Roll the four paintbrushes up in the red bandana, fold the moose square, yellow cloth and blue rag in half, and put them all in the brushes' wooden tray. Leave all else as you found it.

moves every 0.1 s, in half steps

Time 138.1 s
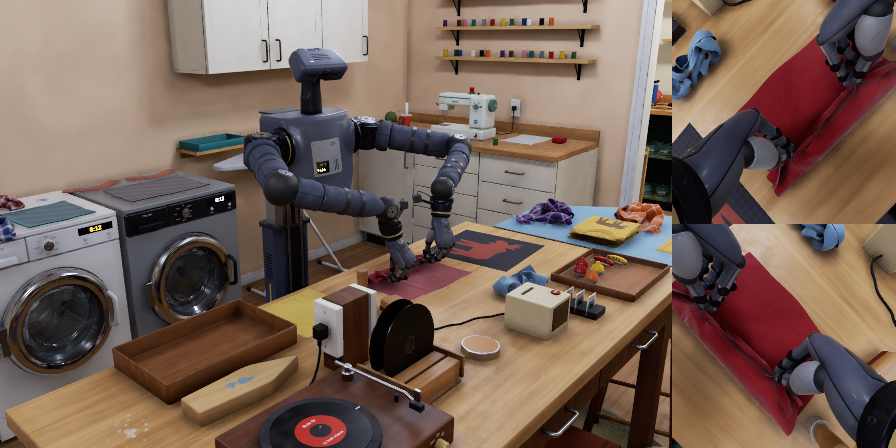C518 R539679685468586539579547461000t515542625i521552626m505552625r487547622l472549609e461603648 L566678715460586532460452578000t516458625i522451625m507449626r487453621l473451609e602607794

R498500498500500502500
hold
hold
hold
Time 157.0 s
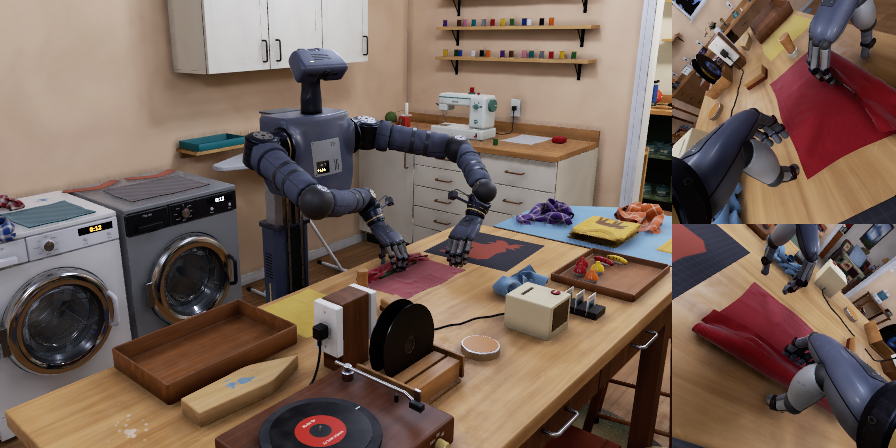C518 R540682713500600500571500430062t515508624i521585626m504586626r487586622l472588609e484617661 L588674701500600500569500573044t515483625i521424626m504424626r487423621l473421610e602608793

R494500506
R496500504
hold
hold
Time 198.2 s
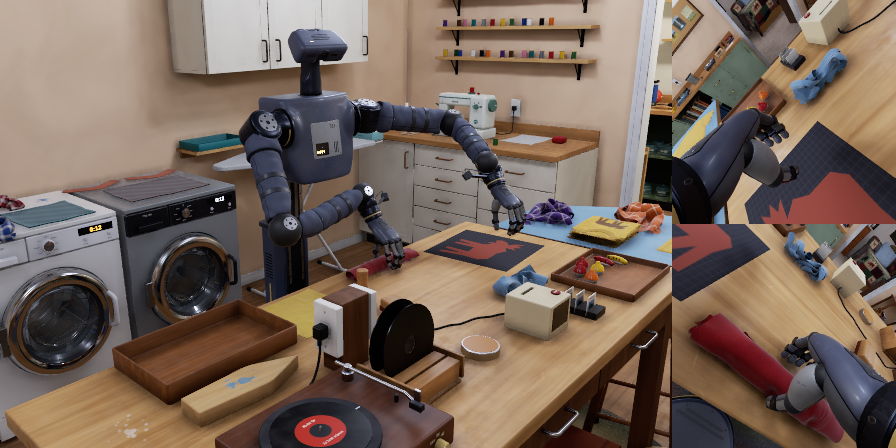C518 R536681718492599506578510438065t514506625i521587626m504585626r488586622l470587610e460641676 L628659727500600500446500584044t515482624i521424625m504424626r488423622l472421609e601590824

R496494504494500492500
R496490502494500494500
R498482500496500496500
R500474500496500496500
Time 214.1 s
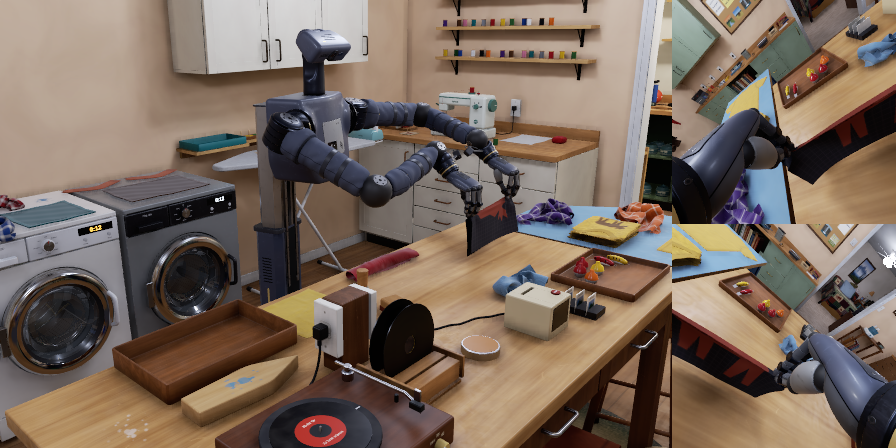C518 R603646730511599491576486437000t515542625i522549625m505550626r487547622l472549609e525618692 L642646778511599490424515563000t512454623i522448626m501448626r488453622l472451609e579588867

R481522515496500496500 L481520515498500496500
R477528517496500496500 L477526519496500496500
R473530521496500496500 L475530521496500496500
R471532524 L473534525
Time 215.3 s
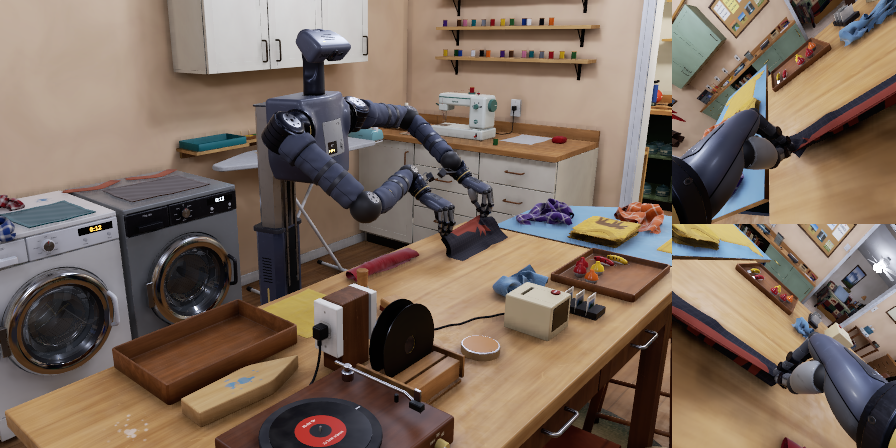C518 R586666744516598487575479438000t515542625i522549625m505550626r487547622l472549609e518632697 L626666792516598487424521562000t513454624i523448626m505446627r488453622l472451609e566592880

R469532524 L469532524
R471530524 L471532526
R471530524e491514514 L471530526
R471530522502500502500e491512514 L471528524502500502500
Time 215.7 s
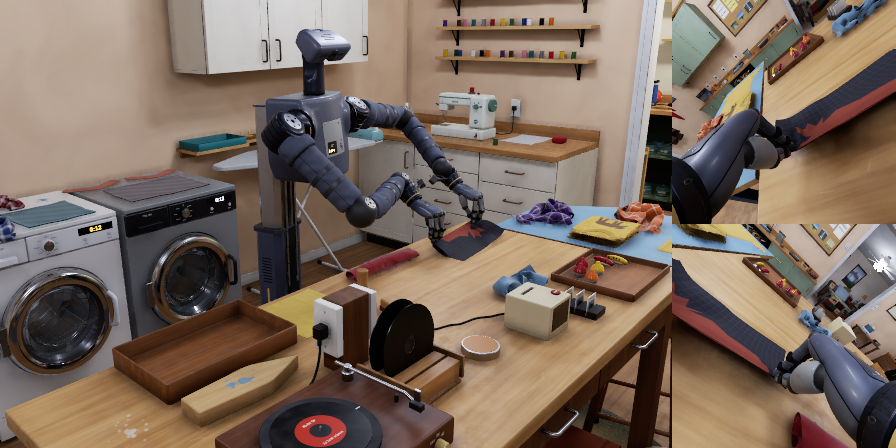C518 R579674751516598487575479438000t515542625i522549625m505550626r487547622l472549609e515636701 L618674798516598487425521562000t513454623i523448626m505446627r488453622l472451609e563593884

R471528522504500504500e489516513 L473528523502500504500
R475522521e489514513 L475524521502500504500
R477518519502500504500e491512512 L477520519504500504500
R481516515504500504500e493510510 L481514517504500504500
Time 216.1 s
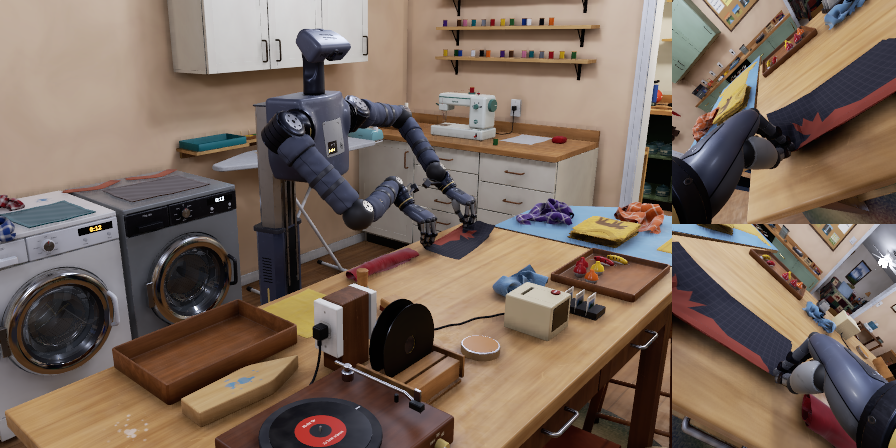C518 R573679755513598489576483437000t515542625i522549625m505550626r487547622l472549609e513639703 L612679803513598489424517563000t513453623i523448626m505446628r488453622l472451609e560592885

R483512513504500504500 L483510513504500504500
R487508509 L487506509
R490504507502500502500 L492506508502500502500
hold
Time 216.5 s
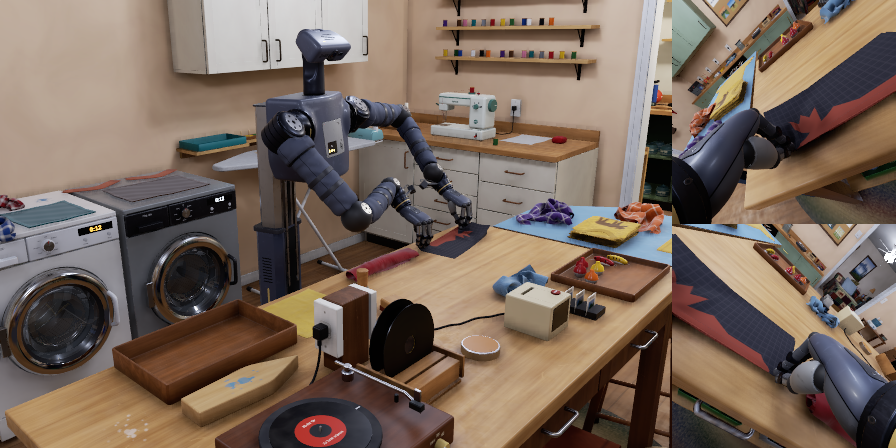C518 R570681758511599491576486437000t515542625i522549625m505550626r487547622l472549609e511640705 L609681805511599491424514563000t513453623i523448626m505446628r488453622l472451609e559592886

hold
L500500500
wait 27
Lt507469483
hold
hold
hold
hold
hold
hold
hold
hold
hold
hold
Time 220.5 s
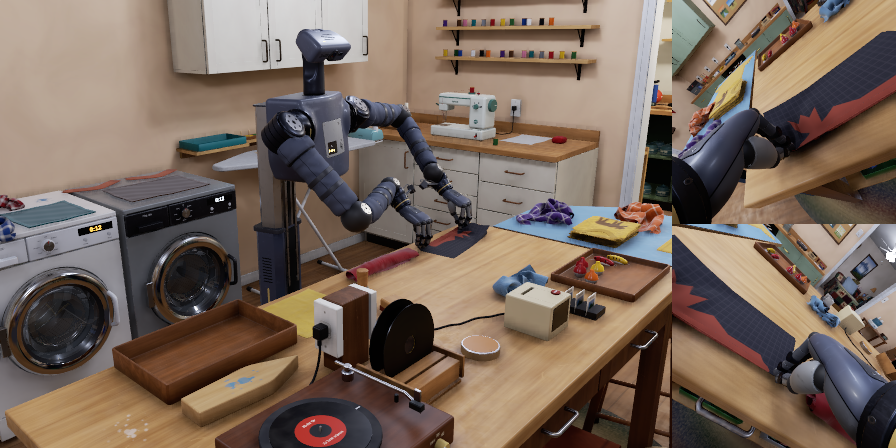C518 R570681758511599491576486437000t515542625i522549625m505550626r487547622l472549609e511641705 L609681805510599491424514563000t512452623i522449626m505444628r488453622l472451609e559592886

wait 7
Li496522490
Rt504527487i498489495m499495497r500505501l499505501 Lt506479489i497514493m499510493r499494501l499495501
Rt502502497i500507500m498511500r499513501l497515502 Lt504504499i499495499m499495497r499486501l497484501
Rt501480500i501522501m499520501r498526500l500525501 Lt504524502i500481501m500484498r499476501l499477501
Rt501474500i499524500m500523500r500520500 Lt505532503i500478500m501479499r500477499l501478499
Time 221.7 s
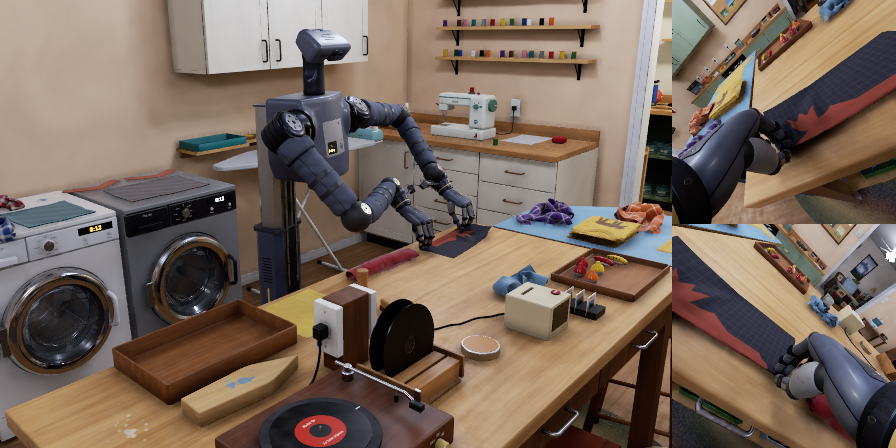C518 R570681758511599491576486437016t515533624i522563626m504565626r486566623l470569611e511641705 L609681805511599491423514563014t514465624i521437626m504434626r486434623l470432611e559592886

Rt500475500i499518499r502511499l502510499 Lt503529501i500482499m500486499r501486499
Rt500489500i499509499r502507499l502506498 Lt500513500i500490499m500494499r501493499l502492499
Rt500497500l501505499 Lt499503500i500496500
Rr500504500 Li500499500
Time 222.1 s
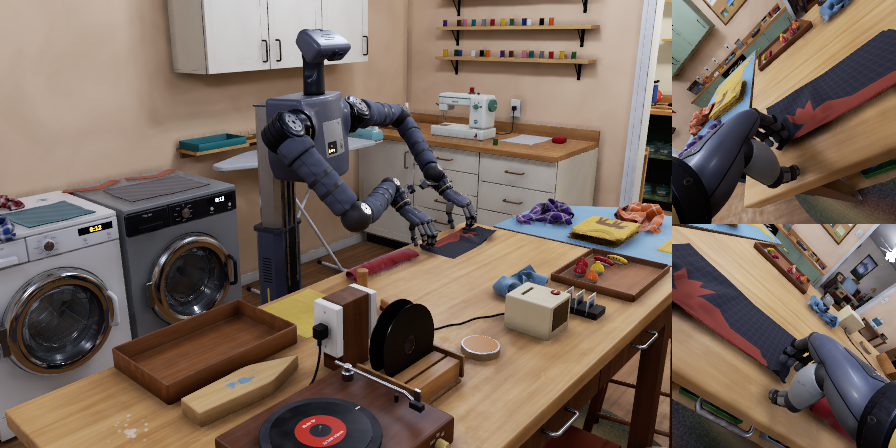C518 R570681758511599491576486437045t515516624i521576625m504576625r488575622l473577609e511641705 L609681805511599491423514563046t515484625i521423625m504424625r487424622l473421610e559592886

hold
Lt500499500
hold
Lt500499499
hold
L500498500
R500498500 L500496500
R500494500 L500494500
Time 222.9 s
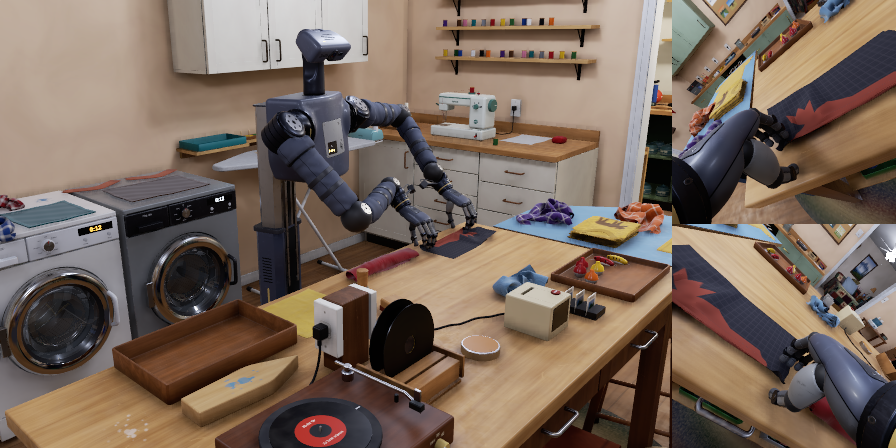C518 R570681758511599491576486437044t515517624i521576625m504576625r488577622l473579610e511641705 L609681805511599491424514563044t515482624i521424625m504423625r487424622l473421610e559591886

R500486500 L498486500t500500501
R500476500 L500476500
R498460500 L500460498
R498448496 L498448496
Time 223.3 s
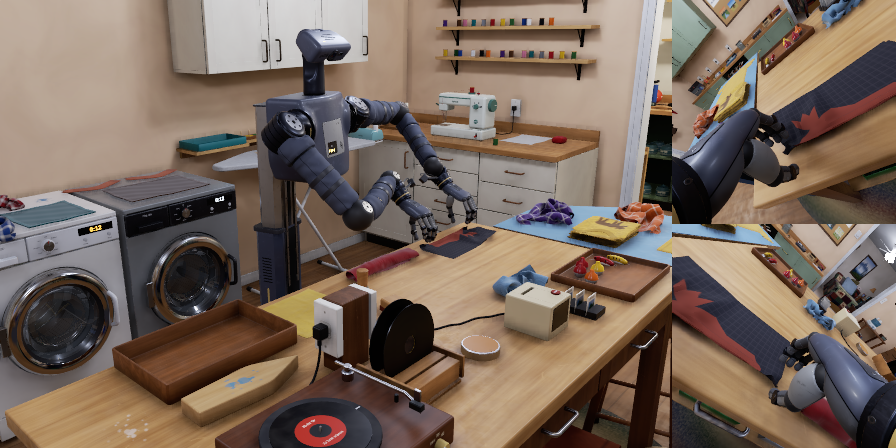C518 R570674758511599491576486437044t515517624i521576625m504576625r488577622l473579610e513639704 L609674805511599491424514563044t515482625i521424625m504423625r487424622l473421610e558589888

R495448474502496500500e508482468 L491448475500498500500
R489454447502492502500e495480438 L481454447502496502500
R486466427502488502500e480482419 L474464424502494504500
R485474417504486502500e469482410 L473472416502492504500e544526460
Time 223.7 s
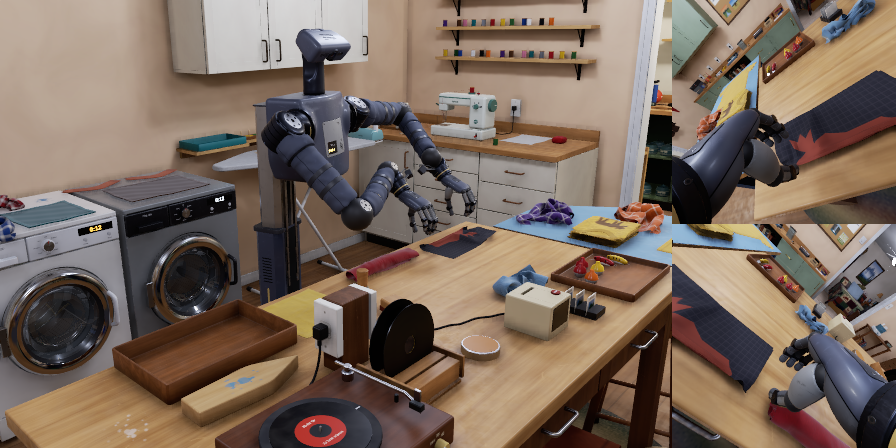C518 R567665746511599493581488442044t515517624i521576625m504576625r488577622l473579610e512635693 L605665793509599492421512560044t515482625i521424625m504423625r487424622l473421610e561589886

R485480415504486502500e459482410 L471480414502490504500
R485482417504486502500e453478411 L471482416500490504500
R484486419504486502500e447474415 L468484418500492504500
R485488417502486502500e438470419 L469486416500492504500
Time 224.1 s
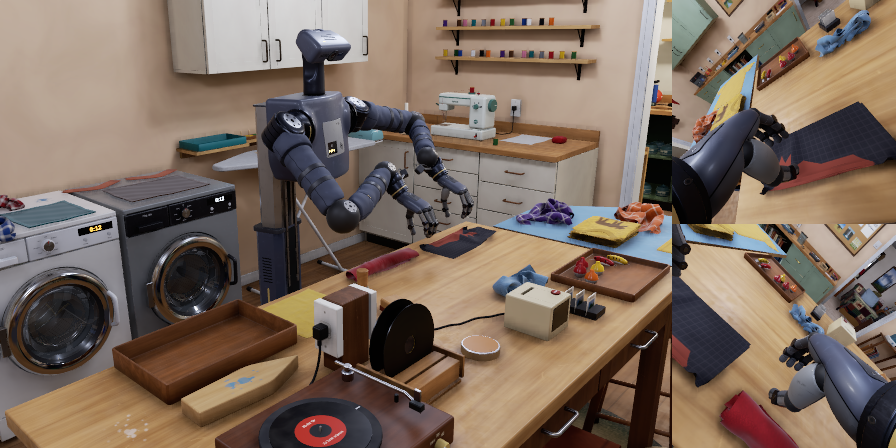C518 R564661728509600497587490451044t515517624i521576625m504576625r488577622l473579610e501631673 L598661774506600493417509554044t515482625i521424625m504423625r487424622l473421610e572597873

R485488415502486502500e434466422 L469490414502492504500
R485490415504486502500e430462426 L469492416502490504500
R487494415504484502500 L467492416500490502500
R486494417504484502500 L464492418500492502500
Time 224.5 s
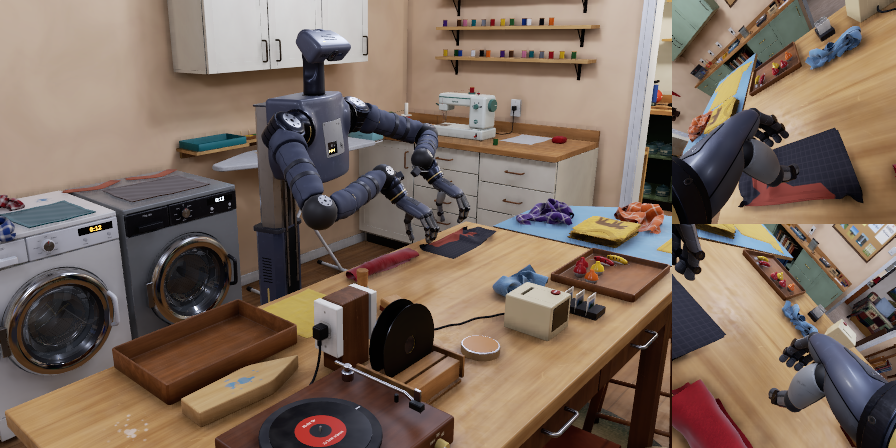C518 R561659709508600501592493462044t515517624i521576625m504576625r488577622l473579610e486622656 L591659755504600493413507548044t515482625i521424625m504423625r487424622l473421610e582606853

R486494417502486502500 L462496418500492504500
R488496417502486502500 L462496418500492504500e518526397
R488496417504484502500 L462496420500492504500e510520394
R488496417504484502500 L460496420500490502500e504520398
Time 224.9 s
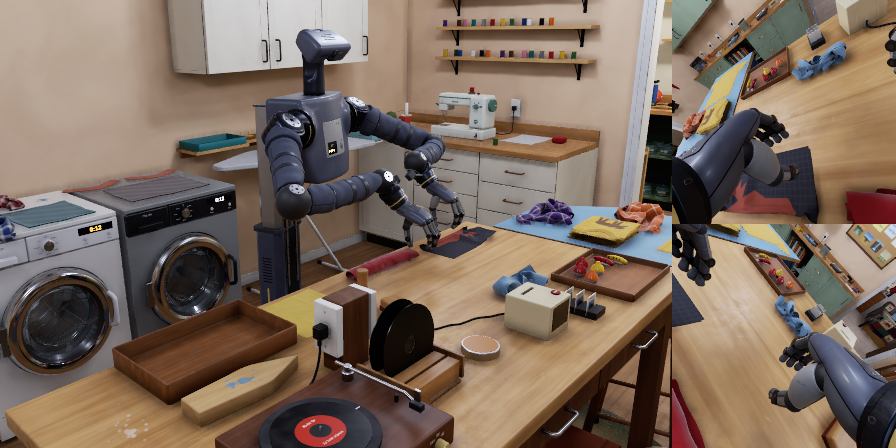C518 R558658690505600504596496473044t515517624i521576625m504576625r488577622l473579610e469612646 L583658737502600494409504542044t515482625i521424625m504423625r487424622l473421610e586612831

R491498415502486502500 L460498420498490502500e496518398
R490498417502486502500 L460498420498492502500
R490498417502484502500 L460496420500492504500
R492498417502484502500 L458498420500492504500
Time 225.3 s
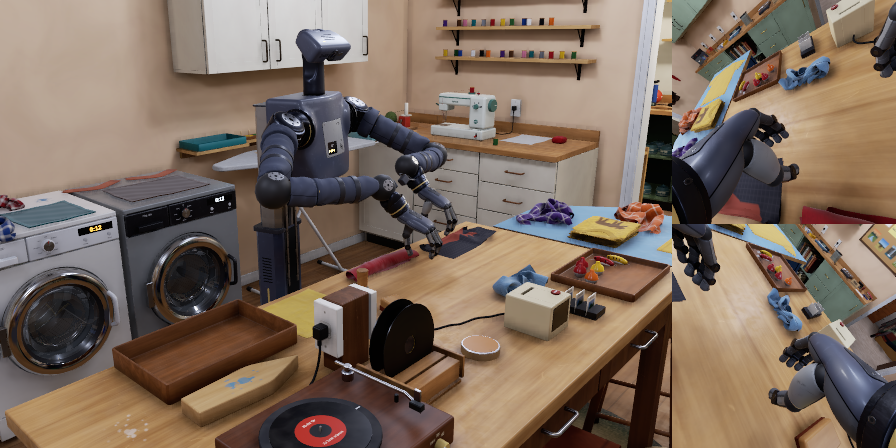C518 R556658672503600506599498484044t515517624i521576625m504576625r488577622l473579610e457603642 L574658719500600493407502536044t515482625i521424625m504423625r487424622l473421610e584616808

R492496419502486500500 L458498424498492502500
R492496423502486500500 L462498428498492502500e470502418
R494498434502486502500 L466498434498492502500e472498428
R495500442502488502500 L469498442498494502500e469500436
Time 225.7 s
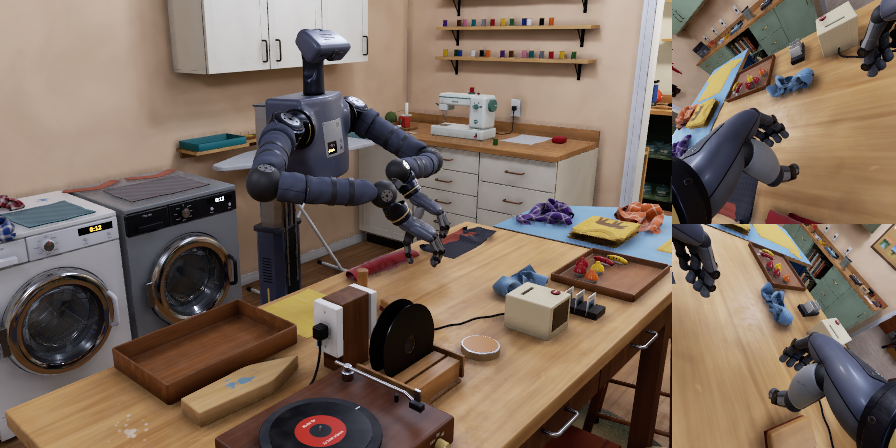C518 R555657656501600508600499495044t515517624i521576625m504576625r488577622l473579610e452598641 L565657703498600492405501530044t515482625i521424625m504423625r487424622l473421610e577617790

R497500452502490502500 L473500452498494502500e473500448
R496500458500492502500 L478500461
R496500468500494500500 L484498471500496500500
R497498478500496500500 L487498479e489488475
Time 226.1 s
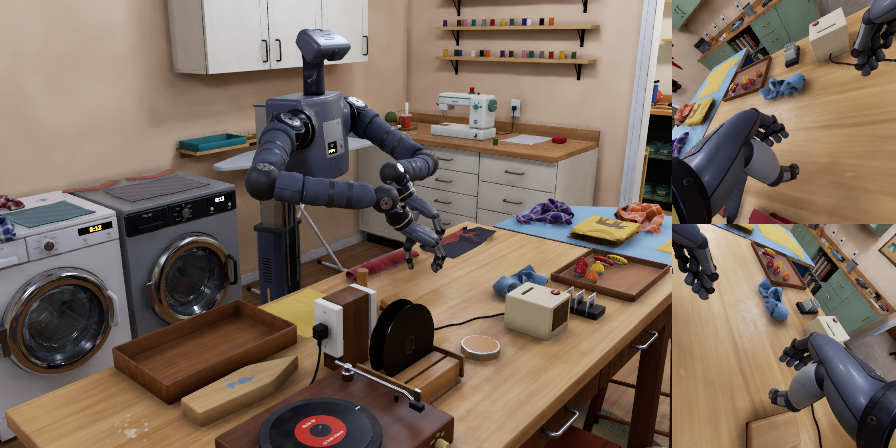C518 R554657647500600509600500500044t515517624i521576625m504576625r488577622l473579610e451597641 L561657695498600492404500527044t515482625i521424625m504423625r487424622l473421610e572617780

R499498488 L493500488e497488486
Le502494496
hold
hold
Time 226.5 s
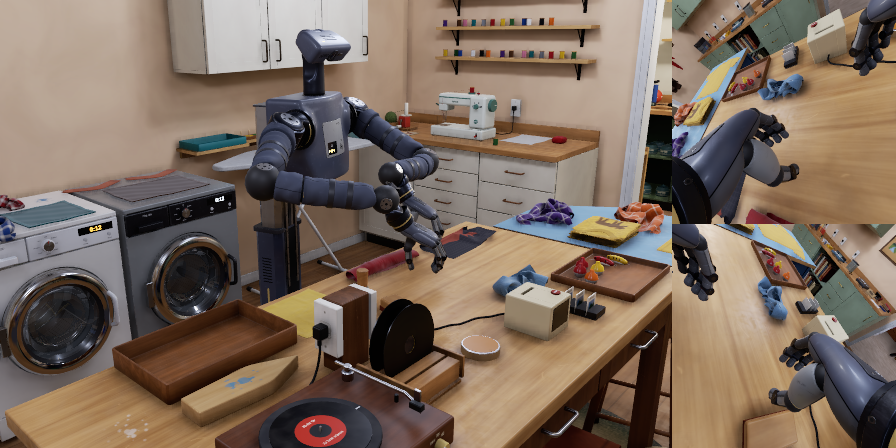C518 R554657646500600509600500501044t515517624i521576625m504576625r488577622l473579610e451597641 L560657694498600492404500527044t515482625i521424625m504423625r487424622l473421610e572615778

hold
B500500495
B500500484
B500500470
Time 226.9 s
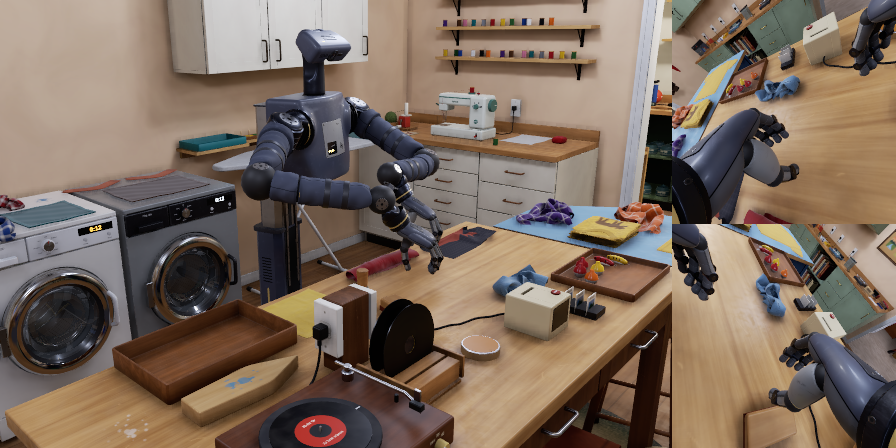C518 R552657644500600508600500499044t515517624i521576625m504576625r488577622l473579610e449597641 L559657692498600492404500529044t515482625i521424625m504423625r487424622l473421610e572615776

R496500498 L496498498 B500500457
L494498498500500500500 B500500447
L496500498 B500500438
R498500500 B500500432
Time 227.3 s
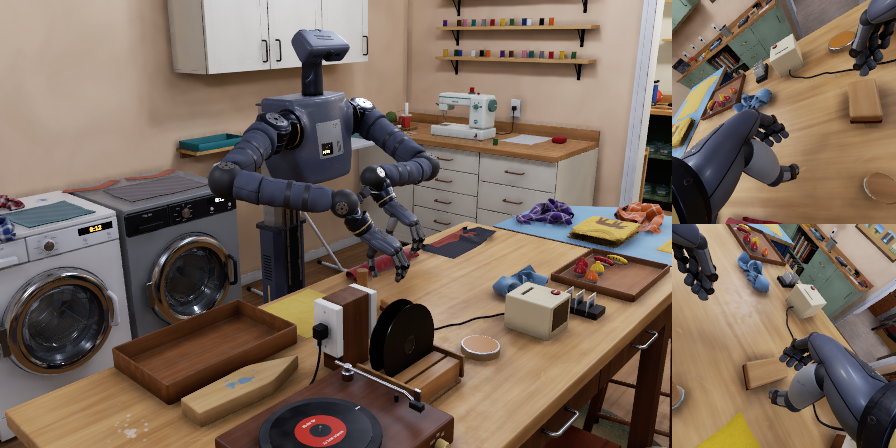C518 R525657631502600508598500480044t515517624i521576625m504576625r488577622l473579610e427597646 L541657677496600492411500546044t515482625i521424625m504423625r487424622l473421610e570616760

B500500428
B500500427
B500500428
B500500431
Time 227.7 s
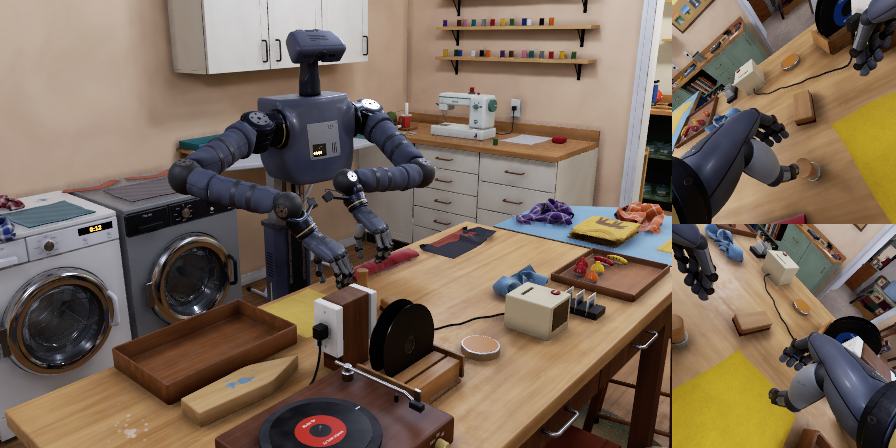C518 R490657622504600508591500459044t515517624i521576625m504576625r488577622l473579610e398597659 L516657663495600493424500564044t515482625i521424625m504423625r487424622l473421610e563616738

B500500436
B500500444
B500500455
B500500466
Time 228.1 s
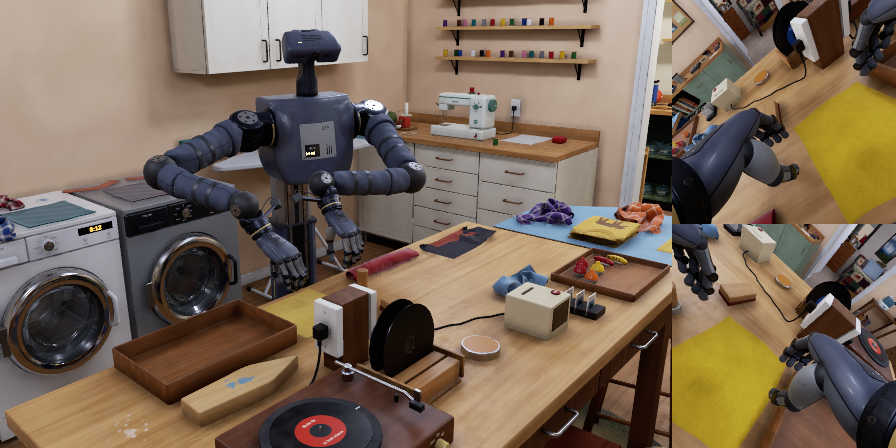C518 R465657621505600507583500445044t515517624i521576625m504576625r488577622l473579610e378597673 L497657657494600494435500576044t515482625i521424625m504423625r487424622l473421610e554616722

R504500502 B500500479
L504500500 B500500492
R506500500
L504498502
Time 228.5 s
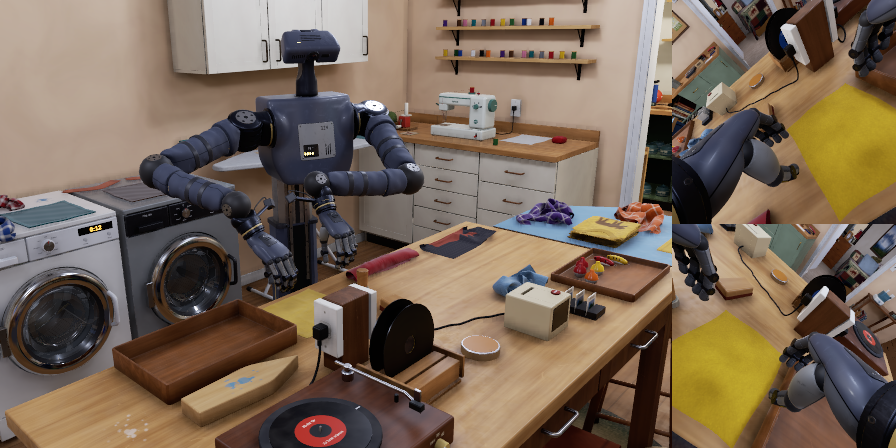C518 R461657621505600507582500443044t515517624i521576625m504576625r488577622l473579610e374597676 L494657657494600494437500578044t515482625i521424625m504423625r487424622l473421610e552616718

hold
L500500500
hold
hold
hold
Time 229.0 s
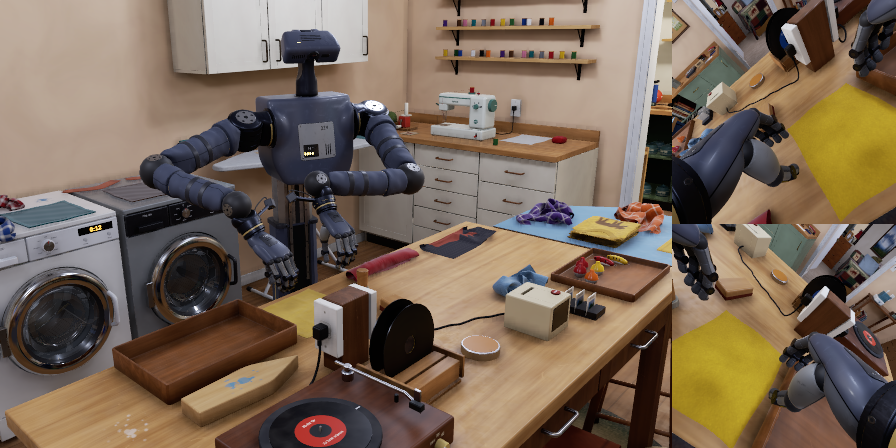C518 R461657621505600507582500443044t515517624i521576625m504576625r488577622l473579610e375597676 L494657657494600494437500577044t515482625i521424625m504423625r487424622l473421610e552616719

R502508504 L498508498500502500500
R504516506498498500500 L496516498e498492496
R505526510498496502500 L494524496502504498500
R505532510498496502500 L492532494502506498500
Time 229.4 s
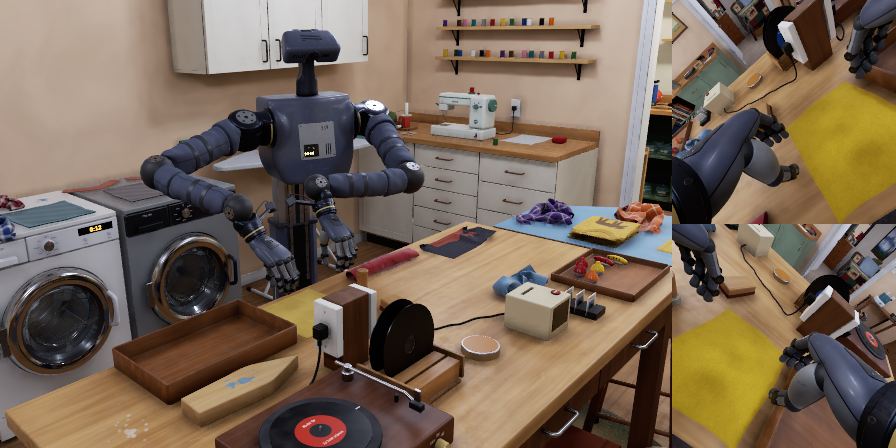C518 R462661622504600506583500444044t515517624i521576625m504576625r488577622l473579610e375598676 L494660656494600495438500579044t515482625i521424625m504423625r487424622l473421610e551615718

R505540510498496502500 L492542494502508498500
R505544510 L494544496
R504548508500498500500 L496546498500502500500
R502548504500498500500 L498548500500502500500
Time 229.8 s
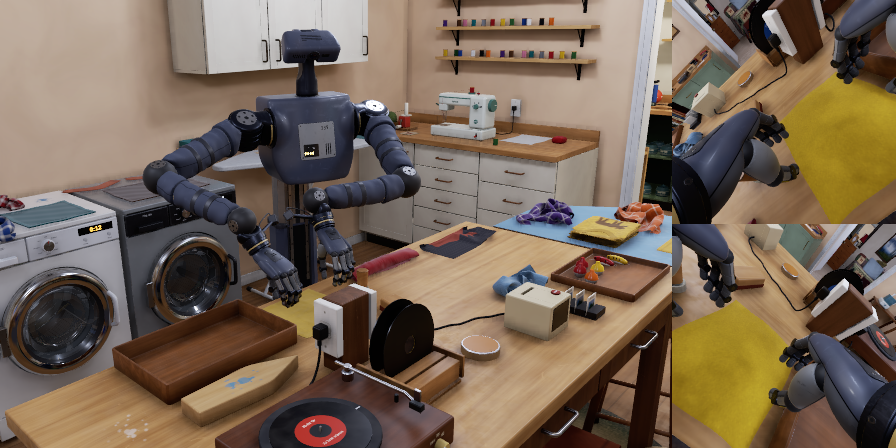C518 R463670624503600505584500446044t515517624i521576625m504576625r488577622l473579610e376602676 L492670655495600496441500581044t515482625i521424625m504423625r487424622l473421610e549619720

R500544500 L500544500
R500538500 L500540500e494510504
R500534500 L500534502
R502528500 L500528502
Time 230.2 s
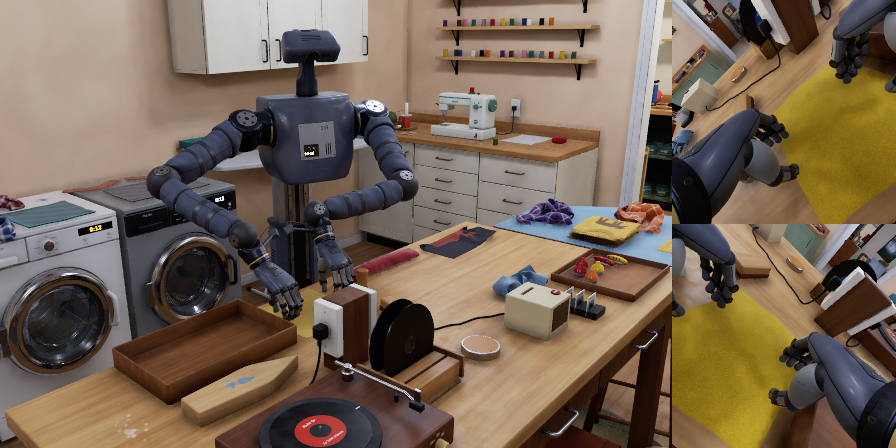C518 R463679624503600505584500446044t515517624i521576625m504576625r488577622l473579610e378606676 L492679655495600497442500581044t515482625i521424625m504423625r487424622l473421610e548622721

R500520500 L500520500
R500514502 L500514500e494516508
R500508500 L500508500
hold
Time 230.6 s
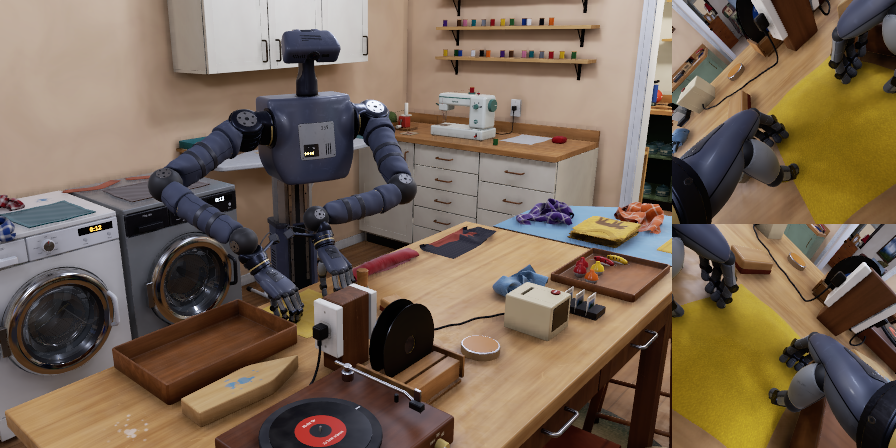C518 R463682624504600505584500446044t515517624i521576625m504576625r488577622l473579610e379607676 L492682655495600496442500581044t515482625i521424625m504423625r487424622l473421610e547624722

hold
Rt500505500i500496500m500496500r500495500l500497500 Lt500495499i500505500m500504500r500505500l500503500
hold
Rt500505500i500496500m500496500r500495500l500497500 Lt500495500i500505500m500504500r500505500
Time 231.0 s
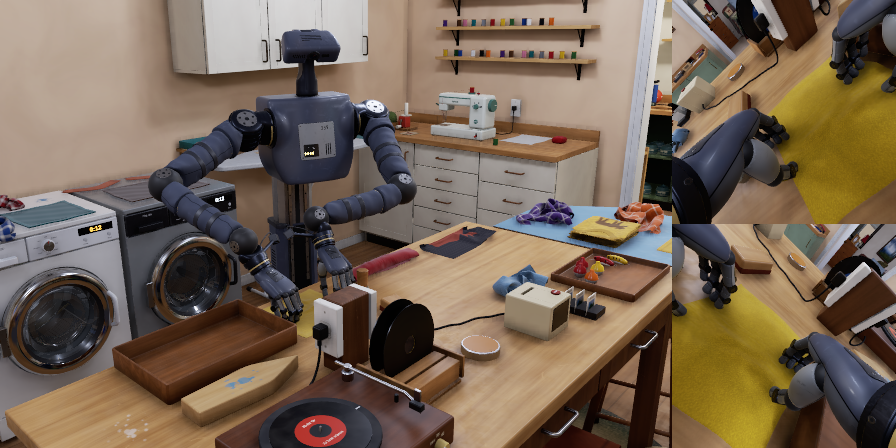C518 R463682624504600505584500446038t515520624i521573625m504573625r488572622l473576610e379607676 L492682655495600496442500581036t515478624i521428625m504426625r487428622l473423610e547624722

Rt500505500i500496500m500496500r500495500l500496500 Lt500497500i500505500m500504500r500505500l500503500
Ri500496500r500495500 Lt500497500r500505500
Rt500504500i500496500m500496500r500495500l500496500 Lt500496500i500505500m500504501r500505500l500503500
R500506500t500504500i500496500m500496501r500495500l500496500 Li500505500m500504501r500505500l500503500
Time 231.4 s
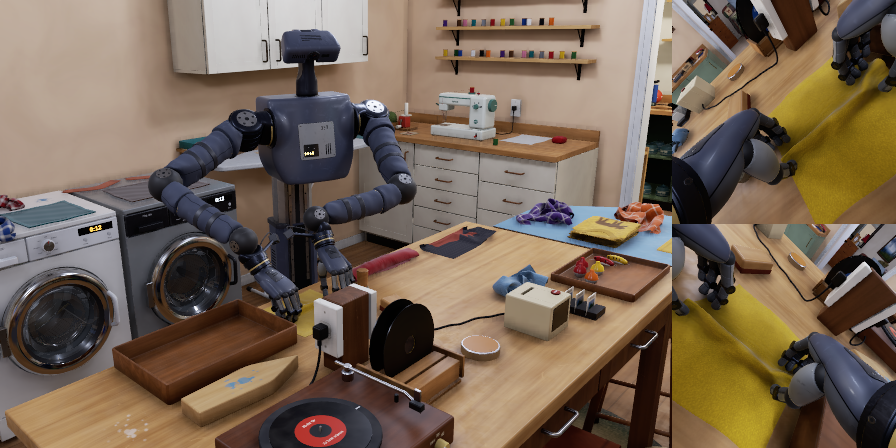C518 R463682624503600505584500446030t515523624i521568625m504568625r488566622l472572610e379607676 L492682655495600496442500581028t515475624i521434625m504431625r487434622l473427610e547624722

Rt500505500i500496500r500495500l500495500 Lt500496500i500505500r500505500l500503500
Rt500505500i500496500m500496500r500495500l500495500 Lt500496500i500505500m500504500r500506500l500504500
R498506500t500505500i500496500m500495500r500495500l500494500 Lt500496500i500505500m500504500r500506500l500505500
Rt500505500i500496500r500495500l500494500 Lt500496500i500505500m500504500r500506500l500505500
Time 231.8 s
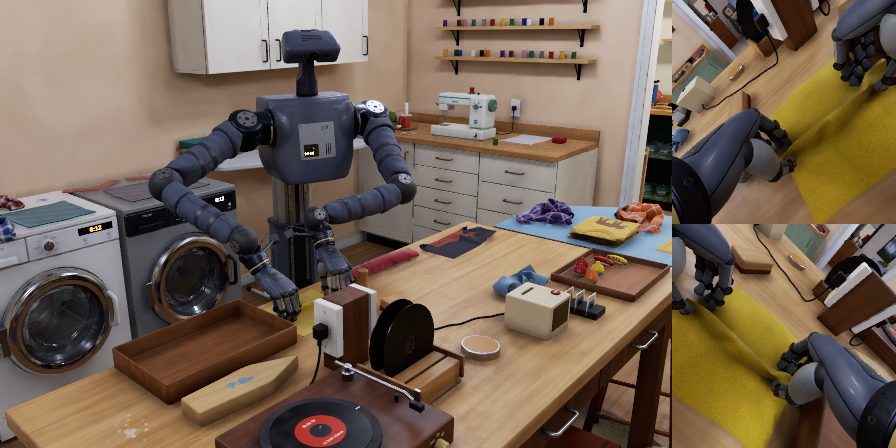C518 R463682624503600505584500446020t515528625i521563625m504563625r488560622l472565610e379607676 L492682655495600496442500581019t515471624i521440625m504435625r487441622l473432610e547624722

Rt500505500i500496500m500496500r500495500l500494500 Lt500496500i500505500m500504500r500506500l500506500
Rt500506500i500496500m500496500r500495500l500494500 L502506500t500496500i500505500m500504501r500506500l500506500
Rt500506499i500496500m500496500r500494500l500494500 Lt500495500i500505500m499504501r500506500l500506500
Rt500506499i500496500m500496500r500494500l500494500 Lt500495500i500506500m499504500r500506500l500506500
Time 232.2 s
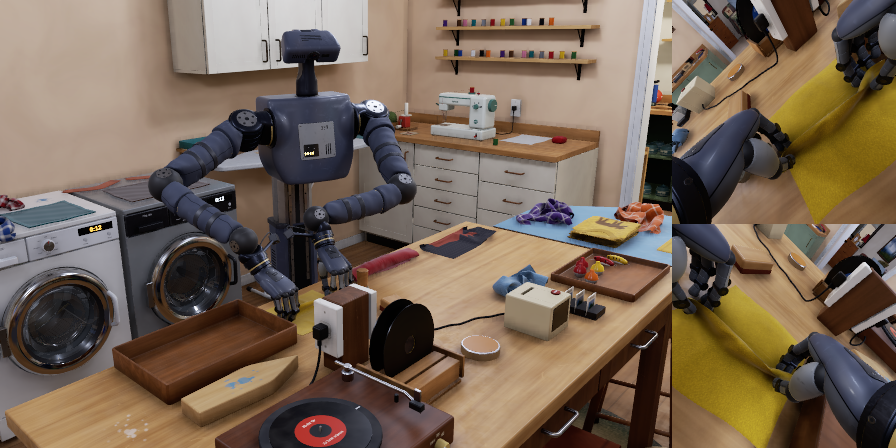C518 R463682624503600505584500446011t515533625i521558625m504559625r488554622l472558610e379607676 L492682655495600496442500581010t515468624i521445626m504440625r487448622l472439610e547624722

Rt500505500i500496500m500496500r500494500l500494500 Lt500495500i500506499m500504500r500505499l500506499
Ri500495500m500496500r500495500l501494500 Lt500495500i500506499m500504501l500506499
Rt500504500i500495500m500496500l501495499 Lt500494500i500504499m500504501l500506500
Rt500505500i500495500m500496501 Lt500493500m500505500
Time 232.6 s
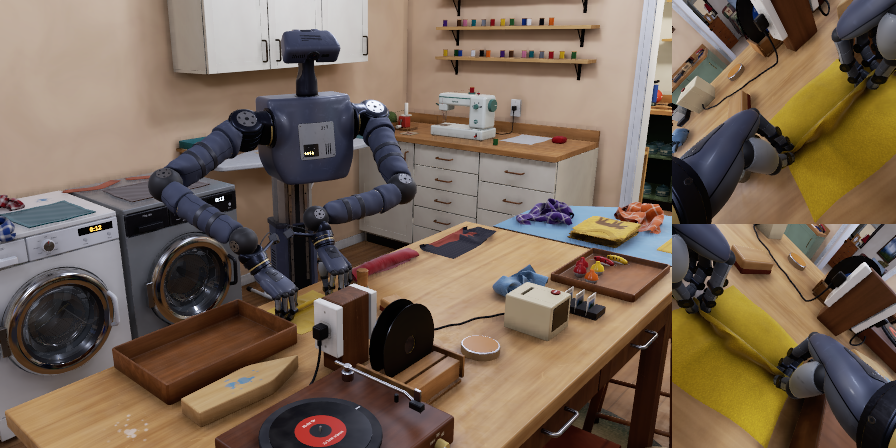C518 R463682624503600505584500446000t515538625i521553626m504553625r488547622l473550609e379607676 L492682655495600496442500581001t515464625i521450626m504446625r487453621l472447609e547624722

Rt500506500i500495500m500496501 Lt500497499m500505500l501505500
Rt500507499i500494498m500495500 Lm500506500
Rt500503499m500495500 Li499502499m500505500
Rt501518494i499491497m500496498 Lt501487497i499505498m500501499
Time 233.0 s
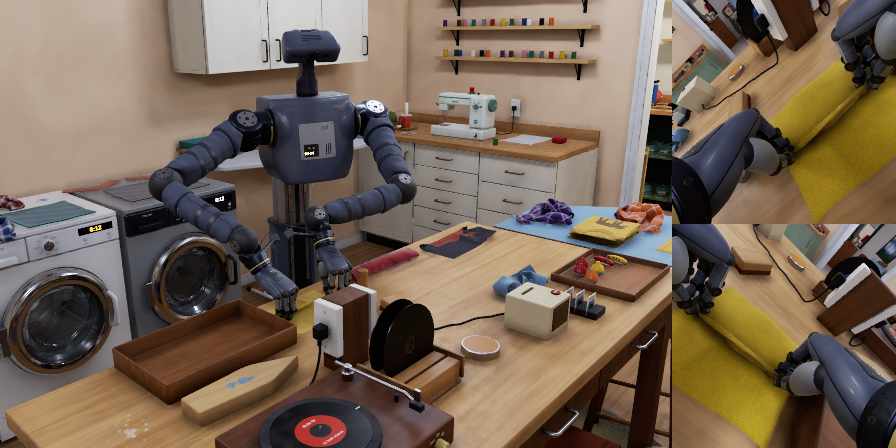C518 R464682624504600505584499446000t515536626i521549625m504550626r488547622l473549609e379607676 L492682655495600496442500581000t515465625i521451625m504451625r487453621l473451609e547624722

Rt503532487i498485494m500493496 Lt502473490i499511495m500503497
Rt505542479i497480490m500491494 Lt505462483i498517492m501506496
Lt505460480i497520491m501508496
Ri498478489 Lt505460480m501507496
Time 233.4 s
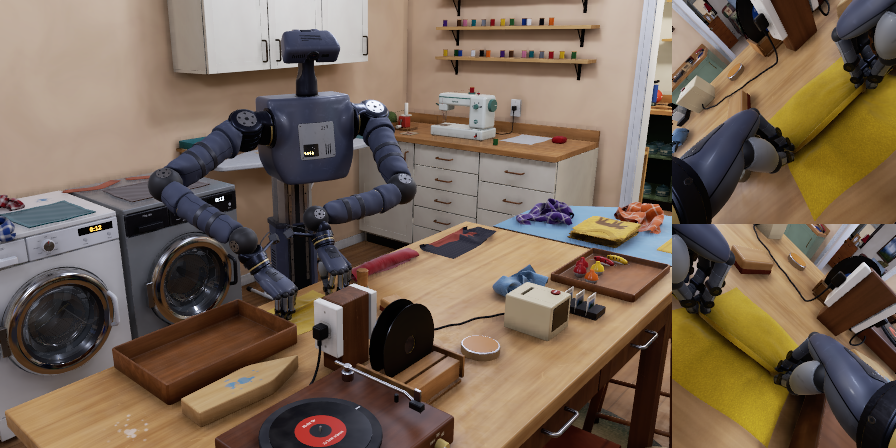C518 R463682624503600505584500446000t516540625i522552626m502548625r488547622l473549609e379607676 L492682655495600496442500581000t515462625i522450625m504451624r487453621l473451609e547624722

Lm500508496
Li497521490
hold
Lt505461480i497522489
hold
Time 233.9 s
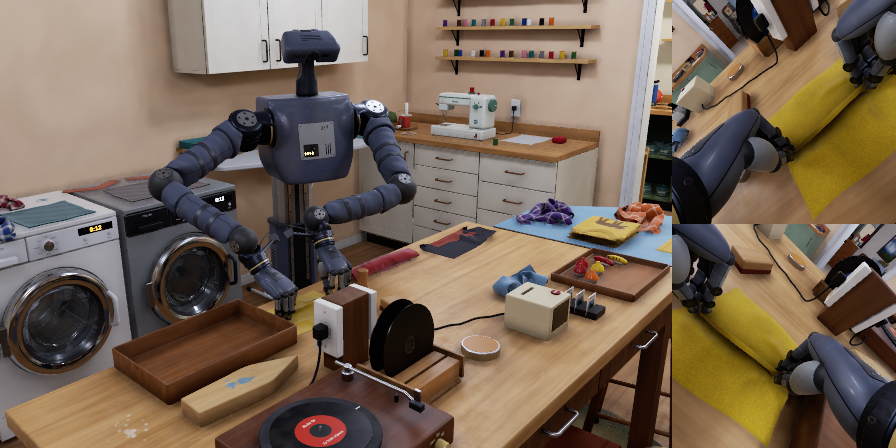C518 R463682625503600505584500446000t515540625i521552626m502548625r488547622l473549609e379607676 L492682655495600496442500581000t514461625i521449626m503453624r487453621l473451609e547624722

hold
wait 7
R500498498 L504498498
R500490498 L504490498
R500476498 L502476500
